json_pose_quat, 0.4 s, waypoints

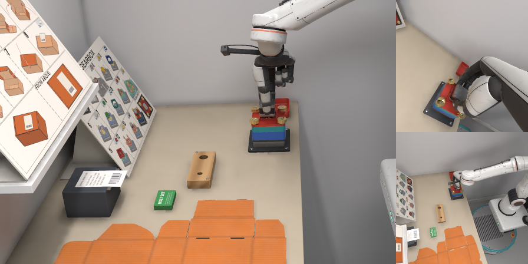R 475 -243 921, 0 -1 -100, -2 -100 1, 36, tips 21 38 176, 34 95 178, 9 96 178, -15 61 80, -31 59 72. Base. Camera 423 1433 1677, 13 -89 -44, -99 -11 -9
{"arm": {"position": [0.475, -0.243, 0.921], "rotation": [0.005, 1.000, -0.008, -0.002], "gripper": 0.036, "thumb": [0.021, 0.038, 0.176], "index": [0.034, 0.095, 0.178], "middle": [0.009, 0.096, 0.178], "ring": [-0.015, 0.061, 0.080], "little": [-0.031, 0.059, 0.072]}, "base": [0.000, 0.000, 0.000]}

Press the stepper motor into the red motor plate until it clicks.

{"arm": {"position": [0.475, -0.243, 0.919], "rotation": [0.002, 1.000, -0.010, -0.003], "gripper": 0.021, "thumb": [0.024, 0.065, 0.168], "index": [0.032, 0.081, 0.174], "middle": [0.009, 0.083, 0.174], "ring": [-0.015, 0.062, 0.079]}}
